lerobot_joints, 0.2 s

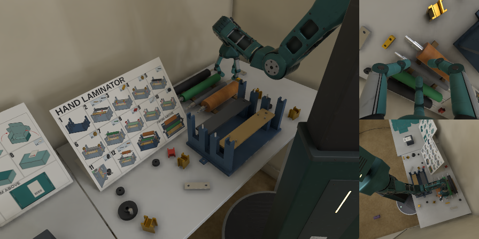R joints -41 22 85 -38 -94 -113, 450 233 99, -2 -1 -100, -84 55 1, 44, tips 0 -30 152, 26 15 152, -26 15 152. Torso joints 738. Base. Camera -533 337 695, 74 11 -66, 8 -99 -7
{"j1.pos": -41.2, "j2.pos": 21.5, "j3.pos": 85.2, "j4.pos": -38.3, "j5.pos": -94.3, "j6.pos": -113.4, "grip.pos": 30, "thumb_x.pos": 0.0, "thumb_y.pos": -30.1, "thumb_z.pos": 151.8, "index_x.pos": 26.0, "index_y.pos": 15.0, "index_z.pos": 151.8, "middle_x.pos": -26.2, "middle_y.pos": 15.1, "middle_z.pos": 151.8, "t1.pos": 738.3, "forward.pos": 0.0, "left.pos": 0.0, "turn_left.pos": 0.0}

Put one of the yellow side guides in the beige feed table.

{"j1.pos": -36.0, "j2.pos": 25.5, "j3.pos": 75.3, "j4.pos": -38.7, "j5.pos": -90.1, "j6.pos": -108.5, "grip.pos": 24, "thumb_x.pos": 0.0, "thumb_y.pos": -27.1, "thumb_z.pos": 151.8, "index_x.pos": 22.6, "index_y.pos": 12.8, "index_z.pos": 152.5, "middle_x.pos": -22.9, "middle_y.pos": 13.0, "middle_z.pos": 152.5, "t1.pos": 738.3, "forward.pos": 0.0, "left.pos": 0.0, "turn_left.pos": 0.0}
